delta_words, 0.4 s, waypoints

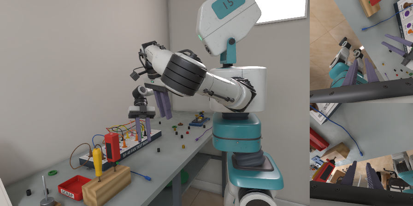R -68 329 941, 8 78 -62, 95 13 29, 33. L 34 191 826, 18 96 23, -59 -8 80, 24. Base. Camera 1324, -1 17 99, 100 6 0

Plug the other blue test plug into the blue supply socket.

R right 3 down 89 near 86 tipnear 5 cw 4 tipright 9 L right 46 up 16 near 43 tipnear 3 ccw 2 tipright 4 B500500500
